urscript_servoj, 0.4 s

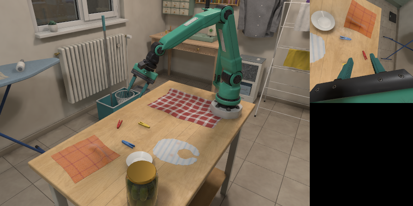R joints -12 15 103 32 123, 529 112 220, 50 11 -86, 82 -38 43, 50. Camera 584 1046 673, -14 -87 -48, -99 15 0
servoj([-0.2096, 0.2561, 1.7964, 0.5554, 2.1418])
rq_move(139)

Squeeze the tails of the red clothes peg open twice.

servoj([-0.0887, 0.5620, 1.5274, 0.8096, 1.9814])
rq_move(162)
